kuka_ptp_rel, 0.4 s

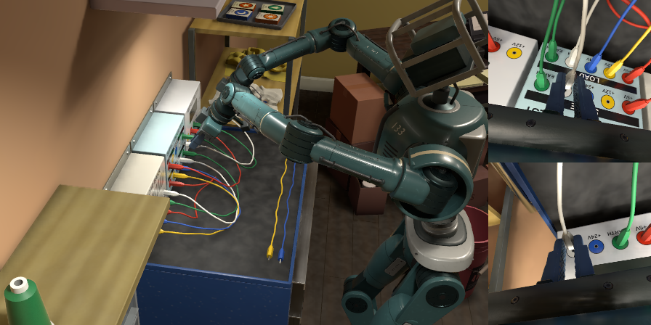R joints 110 44 -121 83 80 -48 46, 653 -294 94, 59 -2 -81, 1 100 -2, 13. L joints 105 -1 -108 58 -96 62 -115, 657 -40 133, 57 -7 -82, 0 100 -8, 13. Torso joints 442. Base. Camera 319 1377 1082, 11 -81 -57, -99 -15 3

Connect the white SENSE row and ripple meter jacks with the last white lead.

R: PTP_REL {A1 -1.72, A2 -2.33, A3 1.20, A4 -4.84, A5 2.08, A6 0.24, A7 -2.95}
R: GRIP(0.0)
L: PTP_REL {A1 -1.51, A2 -2.01, A3 0.62, A4 -6.11, A5 1.00, A6 -0.31, A7 -4.24}
L: GRIP(0.0)
